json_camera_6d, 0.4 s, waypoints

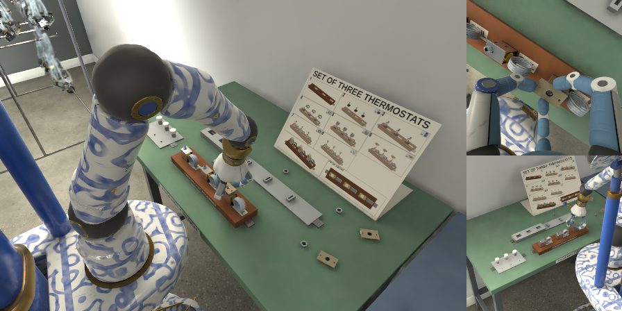R -22 89 889, -15 57 81, 58 71 -39, 29, tips 0 -21 131, 21 11 132, -21 10 132. Base. Camera 1559, -2 -76 -65
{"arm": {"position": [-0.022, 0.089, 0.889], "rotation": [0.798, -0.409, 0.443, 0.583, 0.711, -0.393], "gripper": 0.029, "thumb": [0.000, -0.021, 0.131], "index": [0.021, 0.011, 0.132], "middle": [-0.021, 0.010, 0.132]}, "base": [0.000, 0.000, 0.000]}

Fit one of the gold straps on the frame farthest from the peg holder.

{"arm": {"position": [-0.021, 0.092, 0.892], "rotation": [0.798, -0.407, 0.445, 0.583, 0.711, -0.394], "gripper": 0.015, "thumb": [0.000, -0.021, 0.131], "index": [0.016, 0.010, 0.130], "middle": [-0.016, 0.009, 0.130]}, "base": [0.000, 0.000, 0.000]}
